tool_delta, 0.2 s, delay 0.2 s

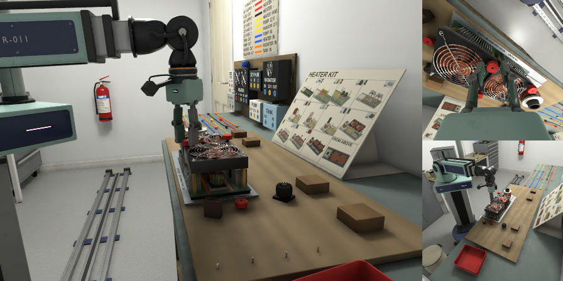R -62 150 651, 0 100 0, -75 0 66, 33. Base. Camera 276, -1 24 97, 100 3 0

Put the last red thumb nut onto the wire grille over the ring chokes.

R500500494500500500501 B500500500
